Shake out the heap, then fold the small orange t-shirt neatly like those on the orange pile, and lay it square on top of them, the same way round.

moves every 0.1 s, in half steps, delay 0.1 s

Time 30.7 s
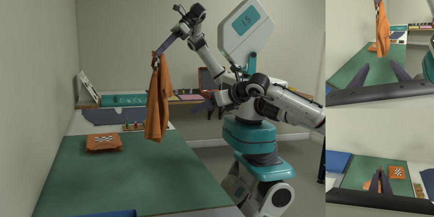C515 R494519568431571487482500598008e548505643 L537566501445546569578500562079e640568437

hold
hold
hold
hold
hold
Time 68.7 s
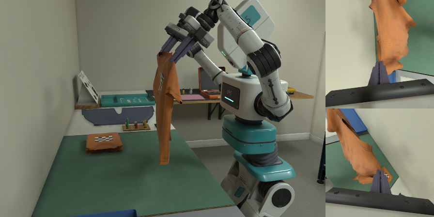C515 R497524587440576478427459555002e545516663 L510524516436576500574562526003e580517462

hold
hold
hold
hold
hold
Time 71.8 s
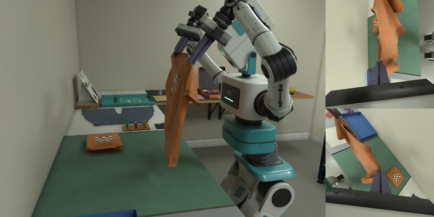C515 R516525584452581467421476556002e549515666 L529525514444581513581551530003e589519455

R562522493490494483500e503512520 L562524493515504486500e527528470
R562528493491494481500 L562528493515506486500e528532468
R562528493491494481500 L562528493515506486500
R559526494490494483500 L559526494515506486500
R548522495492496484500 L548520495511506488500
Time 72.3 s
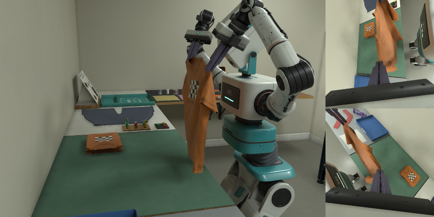C515 R534532582467584458416494554002e550518671 L547532512454584528587536532003e598527446

R534516497494496488500 L535516496509504491500
R518508499 L518508499
L506502499
hold
hold
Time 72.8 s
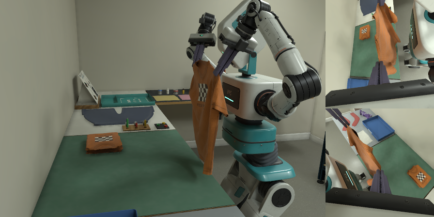C515 R540534582474585454415502552002e549520674 L553534511459585534590531532003e602532442

hold
hold
hold
hold
hold
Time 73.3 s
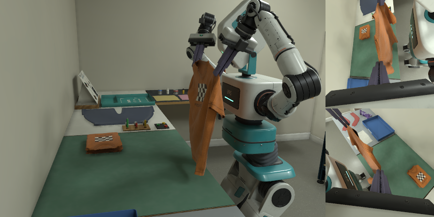C515 R540534582474585454415502552002e549520674 L553535511459585534590531532003e602532442

R491512499 L493512500498500499500
R482526497503500500500 L484526498496498499500
R474540496506502502500 L474540496493498500500
R469550495508502503500e493508500 L468548494493498500500
R463550493508502503500 L463552493493498500500
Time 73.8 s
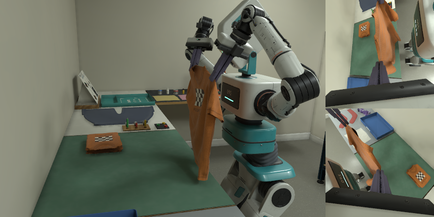C515 R536541581472586457415499553002e548522674 L549541511459586530590531532003e601534442

R460548493506504502500 L459550492494498501500
R456548493503504502500 L457548491493498503500e498512496
R456548493505504504500 L457546491493498503500
R458546494505504504500 L456546493493498503500
R456546493505504504500 L454546491494498501500
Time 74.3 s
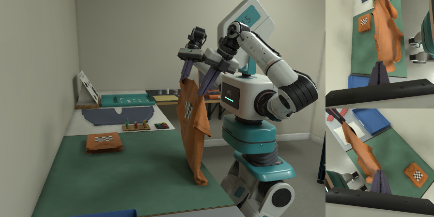C515 R524555579469588463417494555002e544526673 L537555509458588524589534531003e599538440

R454546491505504504500 L457546491493498500500
R457546491505504504500e487510491 L457546491493498503500
R459546492505504504500e489508492 L457546491493498503500
R456546493503504502500 L457546491493498503500
R456546493503504502500 L456546493493498503500
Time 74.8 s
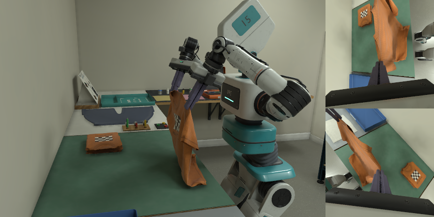C515 R512568576466588468419489558002e539530670 L525568506457589517588537530003e594542440

R456546493505504504500 L456546493493500503500
R456544493505504504500 L457546491494500501500
R454544491503504502500 L455546490494498501500e483508503
R454546491503504502500 L454544491496498502500e484504505
R456546493502504504500 L456544493495498504500
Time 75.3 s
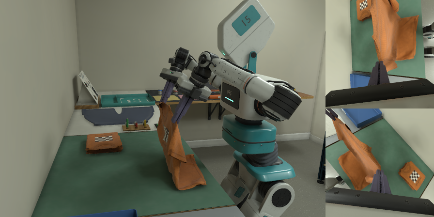C515 R499581574463589473421486560002e534534666 L512582504456589512587539529003e589545441

R456544493502504504500 L457546491493498503500
R456544493503504502500 L456544493494498501500
R454546491503504502500 L454544491494498501500
R455544490503504502500e485512479 L454546491
R456544493505504504500e486510478 L455544490495498504500
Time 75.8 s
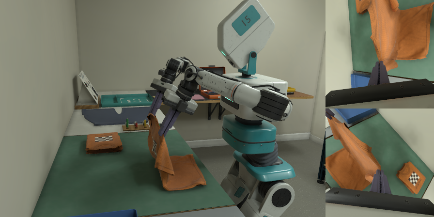C515 R487594571460589477424482562002e528539661 L500594502455589506586542528003e582548443

R456544493e485516479 L457544491495498504500
R456546493502504504500 L456544493495500504500
R456546493499504504500 L454546491
R456544493499504504500 L455546490498498503500
R456544493499506504500 L457544491496498505500
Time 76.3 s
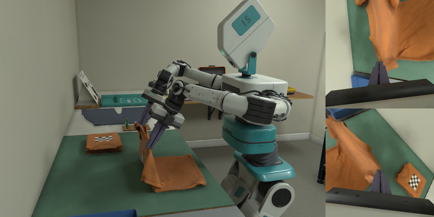C515 R474607569457588480427479565002e524544655 L487607499453588503585545527003e575552446

R454544491499506504500 L457544491e479512512
R454546491498504503500 L456546493498500503500
R456546493498504503500 L454546491496500505500
R456546493499506504500 L455546490496498505500
R457544491499506504500 L457544491496498505500
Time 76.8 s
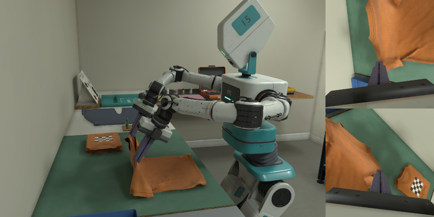C515 R461620567454587481431477568002e521551649 L474620497450587500584548526003e568557450

R456544493499504504500 L456544493
R456544493499504504500 L454544491498500503500
R454544491499506504500 L454544491496500505500
R454544491498506506500 L455544490497498508500
R454542491498504506500 L454544491498498506500e477518525
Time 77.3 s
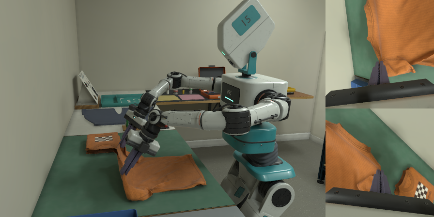C515 R449633564450585484435475572002e518559641 L462633495447585497582552526003e561564456

R453542490498506506500 L454542491496500505500
R451542492498506506500 L454540491495500506500
R454542491498504506500 L454544491
R456542493496504505500 L454542491498500506500
R462534495498504503500 L463534493
